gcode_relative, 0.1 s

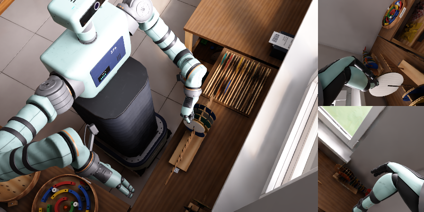R 430 -333 1279, 0 0 -100, 100 0 0, 81, tips 13 -10 103, 18 89 104, 3 90 105. L 450 25 1008, 34 -3 -94, -13 99 -8, 0, tips 13 -32 104, 14 -45 106, 6 -37 59. Base. Camera 649 -350 2091, -28 30 -91, 81 58 -7

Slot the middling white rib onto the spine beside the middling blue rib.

T2 G91 G1 X-1.1 Y0.3 Z-2.9 A-0.5 B0.0 C-1.0 S0.0
